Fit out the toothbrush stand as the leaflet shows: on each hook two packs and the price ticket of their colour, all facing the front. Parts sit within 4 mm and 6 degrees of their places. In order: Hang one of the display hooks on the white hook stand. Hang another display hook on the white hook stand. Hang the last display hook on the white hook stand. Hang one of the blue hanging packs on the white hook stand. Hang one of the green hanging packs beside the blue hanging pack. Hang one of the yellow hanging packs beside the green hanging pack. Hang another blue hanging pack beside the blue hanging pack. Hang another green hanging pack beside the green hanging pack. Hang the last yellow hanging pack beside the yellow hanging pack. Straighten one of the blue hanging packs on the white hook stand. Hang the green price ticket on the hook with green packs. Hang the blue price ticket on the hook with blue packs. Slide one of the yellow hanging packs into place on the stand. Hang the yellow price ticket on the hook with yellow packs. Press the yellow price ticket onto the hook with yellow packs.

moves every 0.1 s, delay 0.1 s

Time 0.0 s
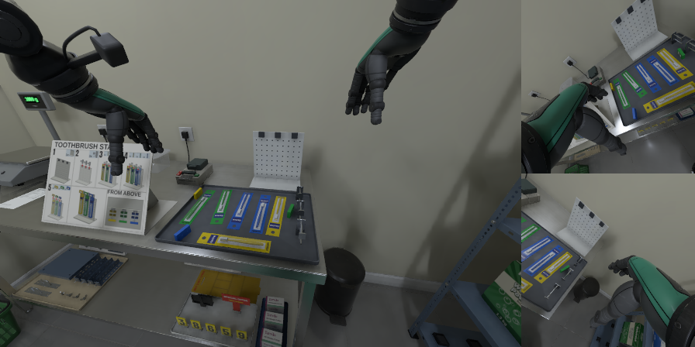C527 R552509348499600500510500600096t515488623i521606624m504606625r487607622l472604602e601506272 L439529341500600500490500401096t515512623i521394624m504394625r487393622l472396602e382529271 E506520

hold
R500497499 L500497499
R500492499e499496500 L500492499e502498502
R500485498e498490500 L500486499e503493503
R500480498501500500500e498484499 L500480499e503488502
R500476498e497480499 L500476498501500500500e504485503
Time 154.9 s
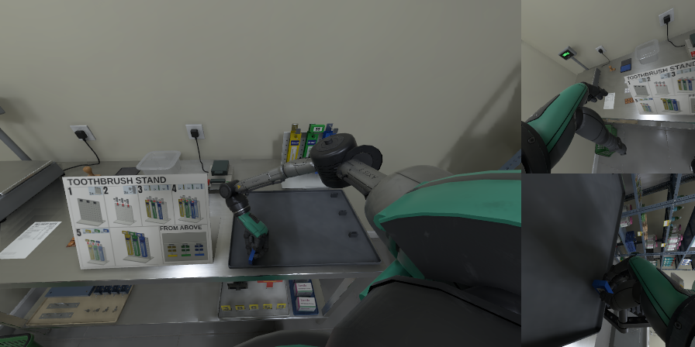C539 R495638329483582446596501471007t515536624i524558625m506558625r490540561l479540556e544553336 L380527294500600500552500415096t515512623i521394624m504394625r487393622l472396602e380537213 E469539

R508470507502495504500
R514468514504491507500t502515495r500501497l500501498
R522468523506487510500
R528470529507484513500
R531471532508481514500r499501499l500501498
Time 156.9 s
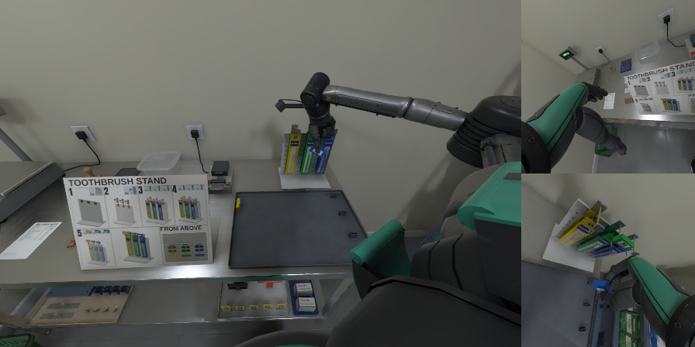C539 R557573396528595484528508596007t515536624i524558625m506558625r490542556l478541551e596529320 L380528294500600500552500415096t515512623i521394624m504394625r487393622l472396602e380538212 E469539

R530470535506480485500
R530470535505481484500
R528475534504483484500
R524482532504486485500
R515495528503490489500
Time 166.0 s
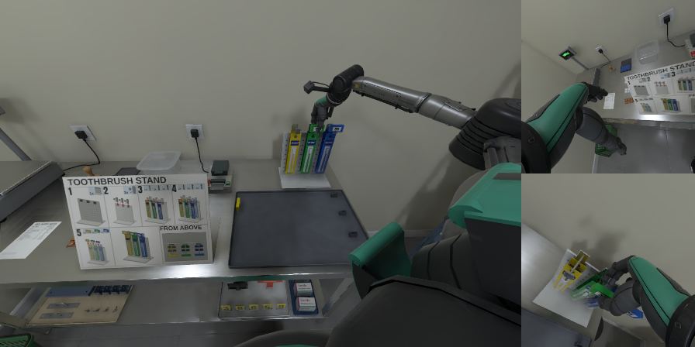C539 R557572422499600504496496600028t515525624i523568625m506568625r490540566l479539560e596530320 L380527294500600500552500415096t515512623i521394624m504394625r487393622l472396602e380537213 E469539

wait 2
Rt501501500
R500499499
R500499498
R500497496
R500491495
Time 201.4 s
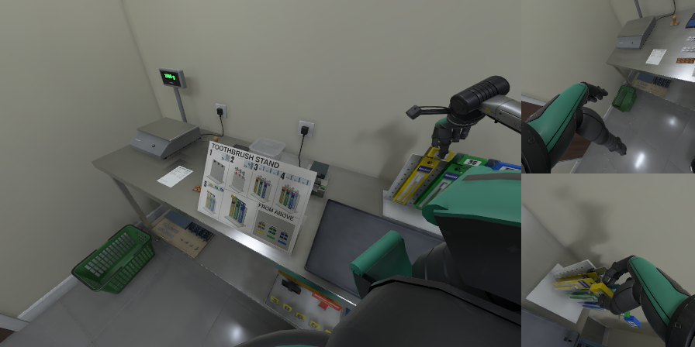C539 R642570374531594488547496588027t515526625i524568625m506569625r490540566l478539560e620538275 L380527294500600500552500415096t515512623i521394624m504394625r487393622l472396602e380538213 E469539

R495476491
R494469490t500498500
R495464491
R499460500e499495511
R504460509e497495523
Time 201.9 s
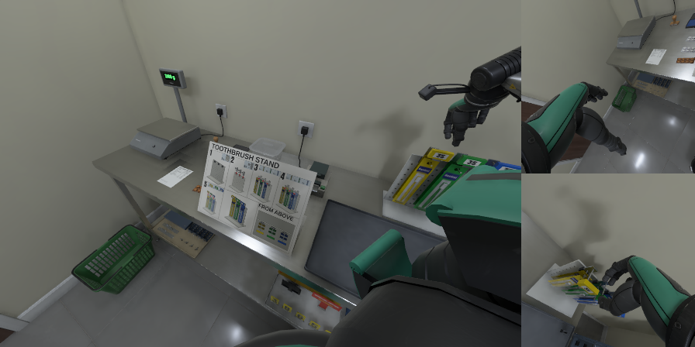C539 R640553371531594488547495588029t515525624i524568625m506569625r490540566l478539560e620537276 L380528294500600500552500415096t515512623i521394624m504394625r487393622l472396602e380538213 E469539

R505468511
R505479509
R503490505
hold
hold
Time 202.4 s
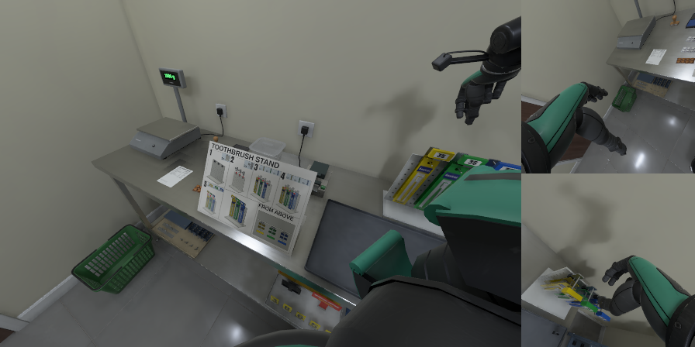C539 R642543374531594488547496588029t515525624i524568625m506569625r490540566l478539560e618535283 L380527294500600500552500415096t515512623i521394624m504394625r487393622l472396602e380538213 E469539

hold
hold
hold
hold
hold
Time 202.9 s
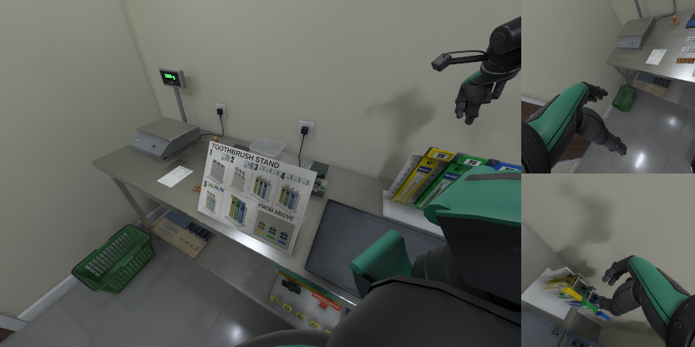C539 R642543374531594488547496588029t515525624i524568625m506569625r490540566l478539560e618535283 L380527294500600500552500415096t515512623i521394624m504394625r487393622l472396602e380538213 E469539

hold
hold
hold
hold
hold
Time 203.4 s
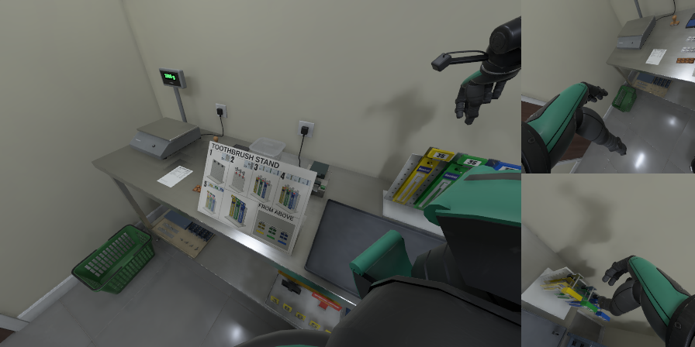C539 R642543374531594488547496588029t515525624i524568625m506569625r490540566l478539560e618535283 L380527294500600500552500415096t515512623i521394624m504394625r487393622l472396602e380538213 E469539

done
